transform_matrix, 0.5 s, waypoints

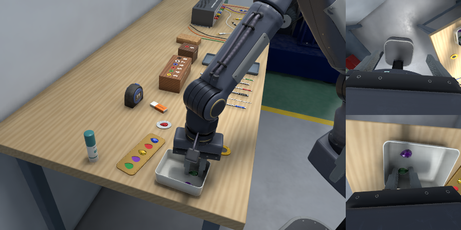R 456 -362 16, 0 0 -100, 70 -72 0, 24. L 445 -37 269, 0 0 -100, 0 -100 0, 110. Camera 787 -46 555, -49 -61 -63, -81 59 5
right matrix: 0.717 0.697 0.000 0.456 0.697 -0.717 0.001 -0.362 0.001 0.000 -1.000 0.016; gripper: 0.024
left matrix: 1.000 -0.001 -0.002 0.445 -0.001 -1.000 0.002 -0.037 -0.002 -0.002 -1.000 0.269; gripper: 0.110

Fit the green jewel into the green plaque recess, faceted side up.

right matrix: 0.714 0.700 -0.001 0.471 0.700 -0.714 0.000 -0.375 -0.001 -0.001 -1.000 0.052; gripper: 0.019
left matrix: 1.000 -0.001 -0.001 0.444 -0.001 -1.000 0.002 -0.038 -0.001 -0.002 -1.000 0.270
